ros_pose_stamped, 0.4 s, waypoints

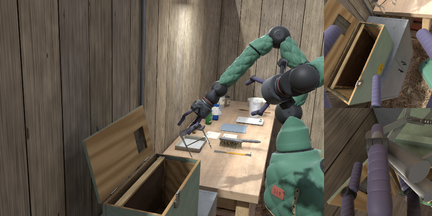R 390 -460 1255, 57 -22 -79, -69 39 -61, 62. L 439 73 1526, -15 -89 -43, -99 14 5, 102. Camera 1268 1025 1800, -44 -86 -25, -90 44 3
right_pose: {position: {x: 0.3900, y: -0.4601, z: 1.2552}, orientation: {x: -0.491, y: 0.809, z: -0.254, w: 0.200}}
right_gripper: {position: 0.0620}
left_pose: {position: {x: 0.4392, y: 0.0731, z: 1.5261}, orientation: {x: 0.564, y: -0.628, z: 0.334, w: 0.419}}
left_gripper: {position: 0.1020}

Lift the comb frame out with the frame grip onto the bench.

right_pose: {position: {x: 0.4857, y: -0.3880, z: 1.3377}, orientation: {x: -0.467, y: 0.745, z: -0.361, w: 0.311}}
right_gripper: {position: 0.0409}
left_pose: {position: {x: 0.4388, y: 0.0736, z: 1.5262}, orientation: {x: 0.564, y: -0.628, z: 0.335, w: 0.419}}
